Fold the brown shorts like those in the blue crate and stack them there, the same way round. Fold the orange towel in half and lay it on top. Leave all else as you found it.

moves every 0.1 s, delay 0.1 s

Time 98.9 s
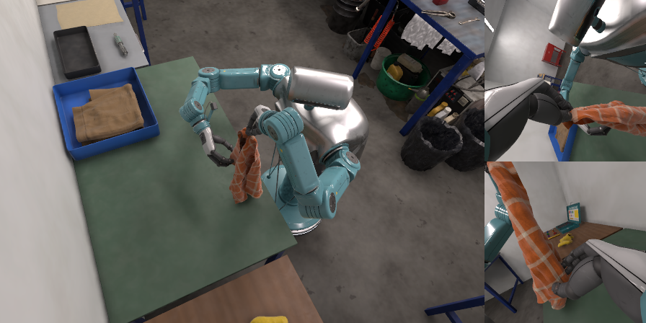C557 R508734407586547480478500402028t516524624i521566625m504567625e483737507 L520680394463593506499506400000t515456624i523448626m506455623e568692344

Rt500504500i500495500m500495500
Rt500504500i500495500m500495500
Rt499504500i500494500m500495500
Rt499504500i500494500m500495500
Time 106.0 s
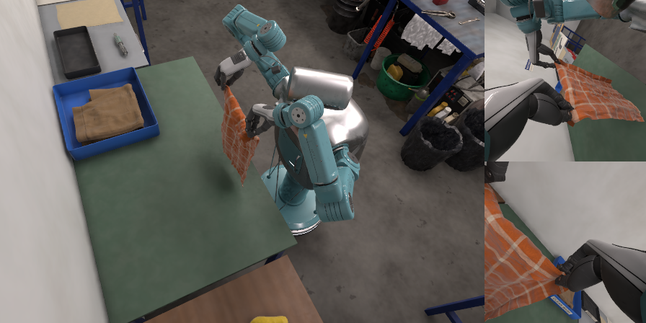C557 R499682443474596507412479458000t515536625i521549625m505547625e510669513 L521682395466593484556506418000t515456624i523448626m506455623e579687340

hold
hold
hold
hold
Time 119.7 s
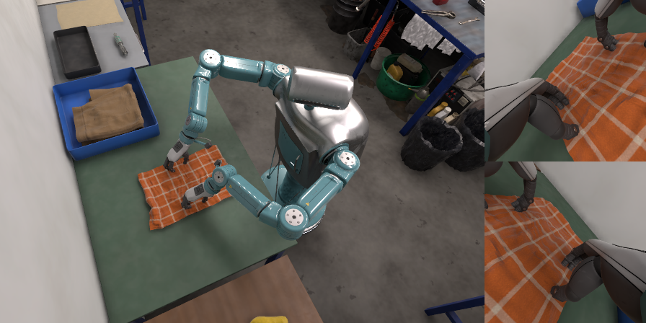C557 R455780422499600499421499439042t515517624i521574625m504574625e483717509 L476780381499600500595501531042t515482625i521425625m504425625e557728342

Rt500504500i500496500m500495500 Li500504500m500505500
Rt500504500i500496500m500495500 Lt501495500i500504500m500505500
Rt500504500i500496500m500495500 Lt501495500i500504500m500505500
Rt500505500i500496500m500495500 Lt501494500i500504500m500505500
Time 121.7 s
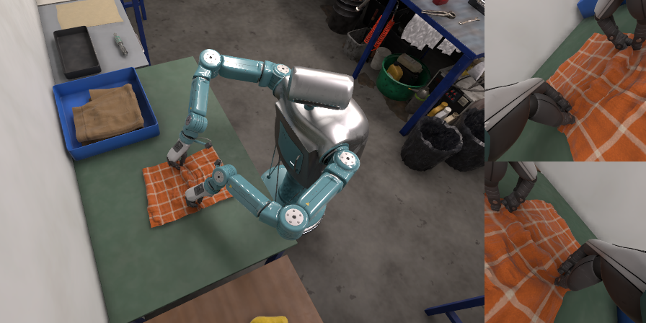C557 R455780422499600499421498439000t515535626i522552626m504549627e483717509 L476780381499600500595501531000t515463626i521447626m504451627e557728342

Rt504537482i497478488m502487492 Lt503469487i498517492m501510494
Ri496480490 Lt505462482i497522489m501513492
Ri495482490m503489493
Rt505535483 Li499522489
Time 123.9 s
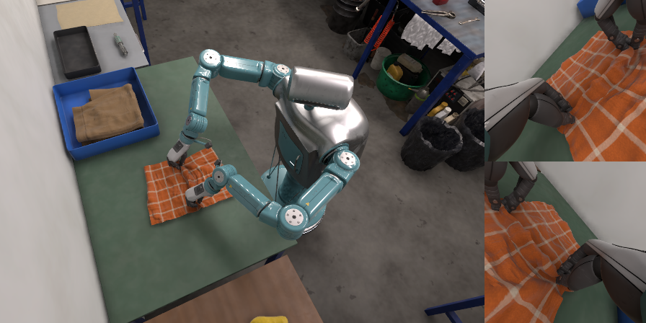C557 R455780422499600499421498439000t514539625i521550625m504548626e483717509 L476780381499600500595501531000t515462626i521448626m504451627e557728342

R500487500 L500488499
R500480500 L499480499
R500477501 L500477500500501501500
R500475500500501500500e503484500 L500475500
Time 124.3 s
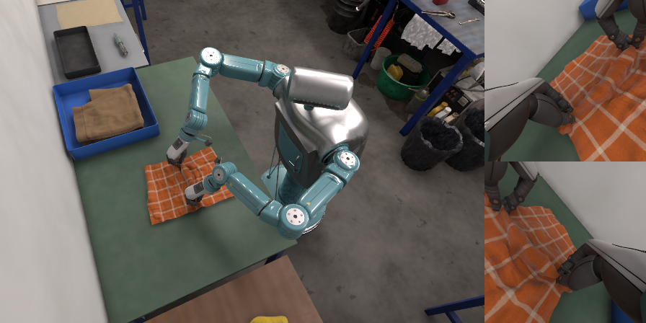C557 R455774422499600499421499439000t514539625i521550625m504549626e483715510 L476774381499600500595501531000t515462626i521449626m504451627e558726342

R500473500 L500474500
R501471500500500501500 L500471499499500501500e501482501
R501469501500500502500 L500469500
R501468501499500503500 L500468500499501502500
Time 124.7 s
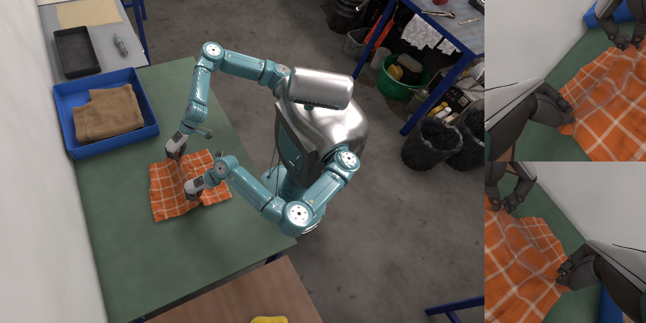C557 R455762422498600499421498439000t514539625i521550625m504549626e484709511 L476762380497600499595503530000t515462626i521449626m504451627e558720342

R501467500499500504500 L500467500498501504500
R501466500499500504500 L500467500498501504500t504463482
R501466500498500504500e505485503 L500466501498501504500
R501466501498500503500e507483503 L500465500498500504500
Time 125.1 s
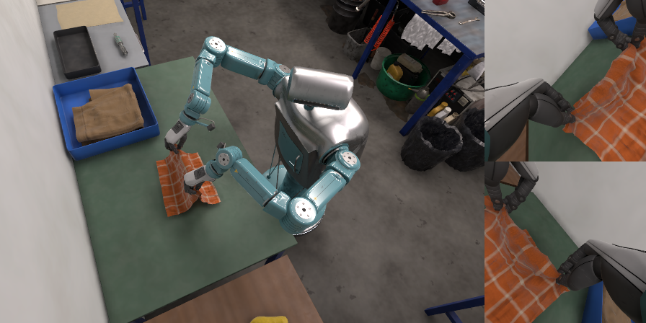C557 R455748422493600497421492439000t514539625i521550625m504549626e486704512 L476748380493600497596508528000t515462626i521448626m504451626e559714342

R501466501498500503500 L500465500498500504500e503481503
R501467500499500504500 L500467500498501503500
R501466500498500504500 L500466501498501503500
R501467501498500504500 L501468501499500503500
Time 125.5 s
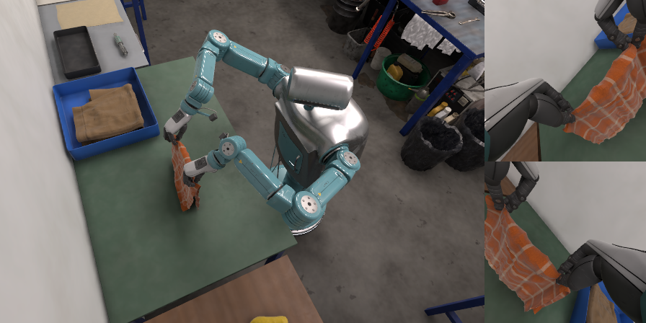C557 R456734422487599494421486440000t514539625i521550625m504549626e489697513 L476733380487599494595514527000t515462626i521448626m504451626e560706343

R500469501499500503500 L500469500499500504500
R501470500499500503500 L500471500498501504500
R501473500499500503500 L500472500498501503500
R501474500498500503500 L500475500499500503500
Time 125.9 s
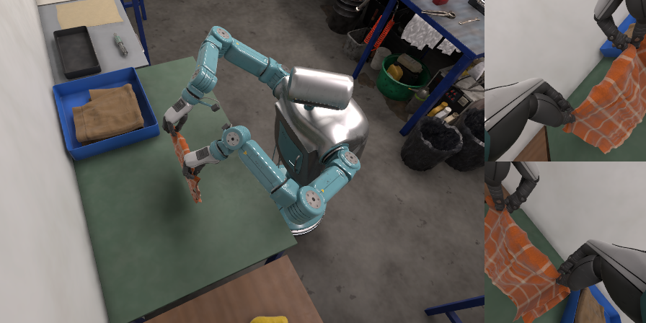C557 R456721423483598492422481440000t514539625i521550625m504548626e491693513 L476721380482598492595519526000t516461626i521448626m504451626e561701345

R500477500499500503500 L500477500499500503500
R501480500499500503500 L500480500499501502500
R501483500499500502500e506490500 L500483500499501502500
R500490500e504493499 L500490500
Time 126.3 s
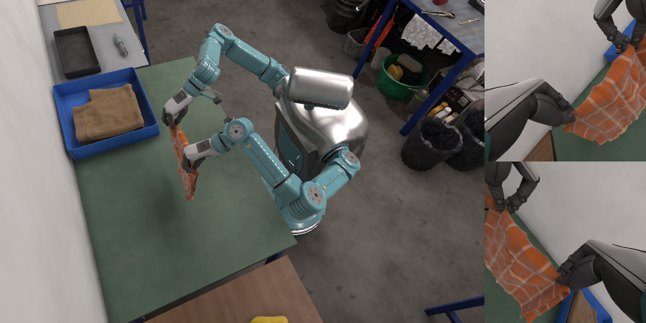C557 R456711423479597490423477441000t514539625i521550625m504548626e493689513 L476711380479597490594523525000t516461626i521448626m504452626e561697347

hold
hold
L500500500
hold
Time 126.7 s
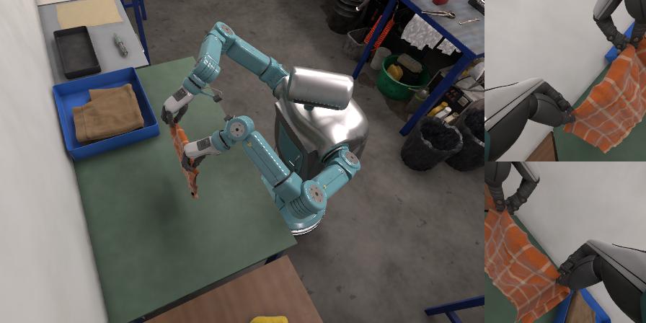C557 R456709422479597490423477441000t514539625i521550625m504548626e494688512 L476709381478597490594524525000t516461626i521448626m504452626e561696347

hold
hold
hold
hold
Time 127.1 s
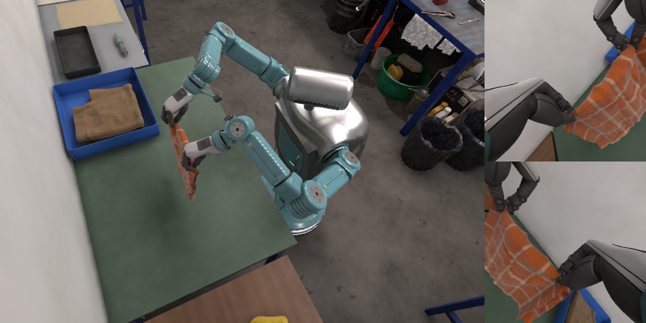C557 R456709422478597490423477441000t514539625i521550625m504548626e494688512 L476709381478597490594524525000t516461626i521448626m504452626e561696347

hold
hold
hold
hold
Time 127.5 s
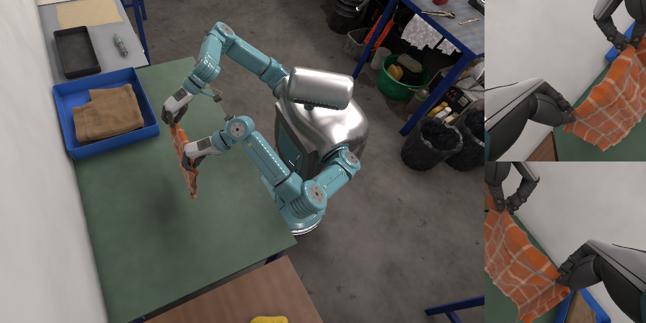C557 R456709423478597490423477441000t514539625i521550625m504548626e494688512 L476709381478597490594524525000t516461626i521448626m504452626e561696347

hold
hold
B500498500
B502494500
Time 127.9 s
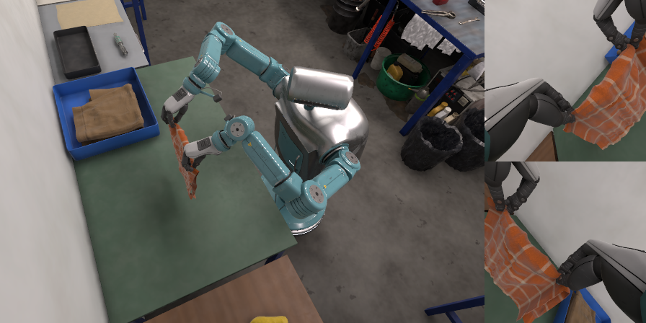C557 R456709423478597490423477441000t514539625i521550625m504548626e494688513 L476709381478597490594524525000t516461626i521448626m504452626e561696347

B503486500
B505477500
R499500502 B507469500
B509461501
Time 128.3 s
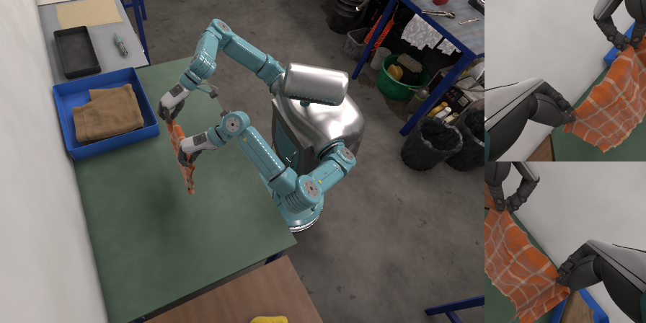C557 R451709428478597490423477441000t514539625i521550625m504548626e490688517 L471709386478597490594524525000t516461626i521448626m504452626e558696352

B510455501
B512449501
B513444501
B514439501
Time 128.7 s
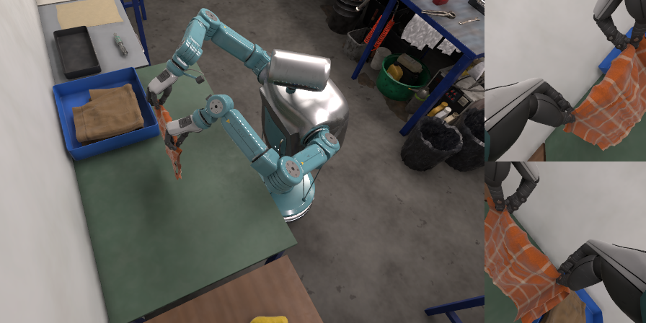C557 R438709445478597490423477440000t514539625i521550625m504548626e478688532 L458709403478597490594524525000t516461626i521448626m504452626e546696367

B514436501
B515434501
B515433501
B515433501
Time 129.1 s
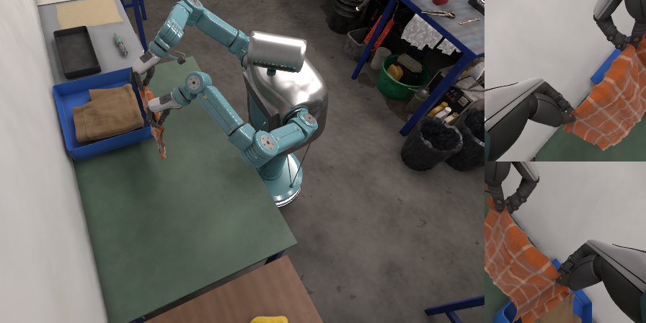C557 R420709467478597490423477440000t514539625i521550625m504548626e460688555 L440709425478597490594524525000t516461626i521448626m504452626e528696390

B515433501
B515435501
B514439500
B513443500
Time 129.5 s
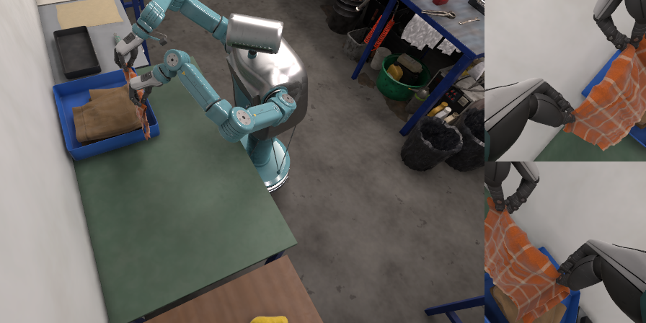C557 R402709491479597490424477440000t514539625i521550625m504548626e441688578 L422709449478597490594524526000t516461626i521448626m504452626e510696413

B512447501
B511453501
B509460501
B508467500
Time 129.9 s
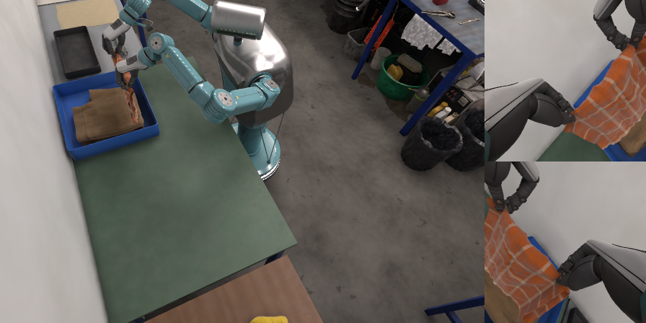C557 R387709508479597489424477440000t514539625i521550625m504548626e426688597 L408709466478597490594524526000t516461626i521448626m504452626e495696432

B506474500
B504482500
B502491500
hold
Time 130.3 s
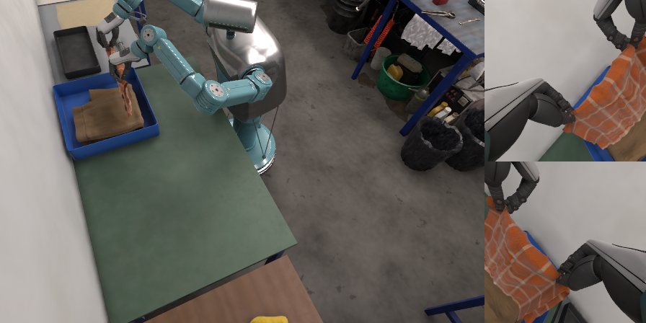C557 R381709517479597489424477440000t514539625i521550625m504548626e418688606 L401709475478597490594524526000t516461626i521448626m504452626e488696442

hold
hold
hold
hold
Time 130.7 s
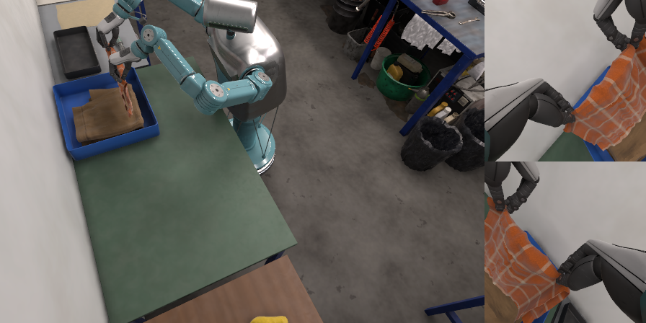C557 R381709516479597490424477440000t514539625i521550625m504548626e418688606 L401709474478597490594524526000t516461626i521448626m504452626e487696442

hold
hold
hold
hold
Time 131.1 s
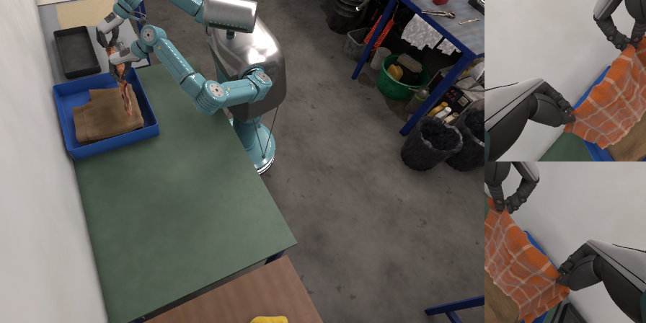C557 R381709516479597490424477440000t514539625i521550625m504548626e418688607 L401709474478597490594524526000t516461626i521448626m504452626e487696442

hold
hold
hold
hold
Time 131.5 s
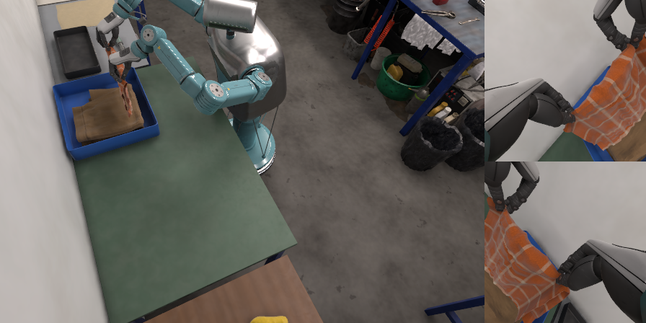C557 R381709516479597490424477440000t514539625i521550625m504548626e418688607 L401709474478597490594524526000t516461626i521448626m504452626e487696442

hold
hold
hold
hold
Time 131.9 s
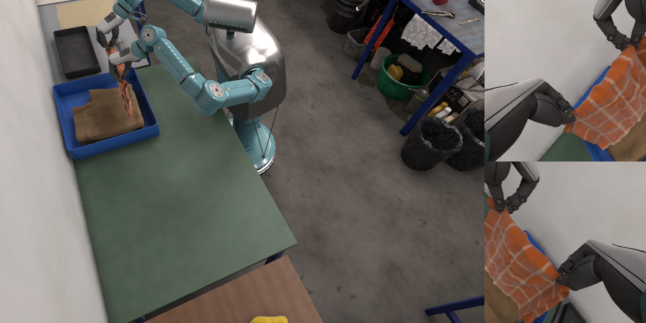C557 R381709516479597490424477440000t514539625i521550625m504548626e418688607 L401709474478597490594524526000t516461626i521448626m504452626e487696442

R495500498499500501500 L495500498499500501500
R490500495499500503500 L490500495499500503500
R486501493499500504500 L486501493499500503500
R485501493498500504500 L485501493498500504500
R484501493498500504500 L484501493498500504500
